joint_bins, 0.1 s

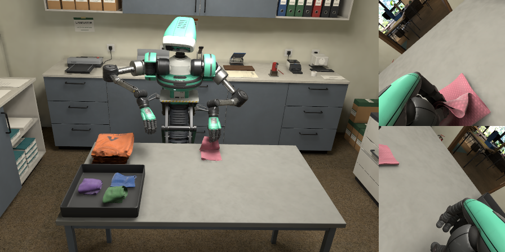R joints 97 57 -100 105 74 -47 25, 543 -170 148, 1 0 -100, 88 48 1, 26, tips 15 27 124, 21 67 125, 4 68 125, -13 68 122, -27 70 110. L joints 39 45 -43 109 29 -75 46, 535 186 85, 3 0 -100, -100 -1 -3, 0, tips 15 -44 122, 17 -56 126, 4 -52 125, -12 -47 122, -28 -49 109. Torso joints 288. Base. Camera 2249 -38 1012, -90 5 -44, 4 100 3

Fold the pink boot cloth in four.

128 128 128 128 128 128 128 69 128 128 128 128 128 128 128 128 128 128 128 128 128 128 128 134 123 127 118 136 123 122 0 128 128 128 128 128 128 128 128 128 128 128 128 128 128 128 128 128 128 128
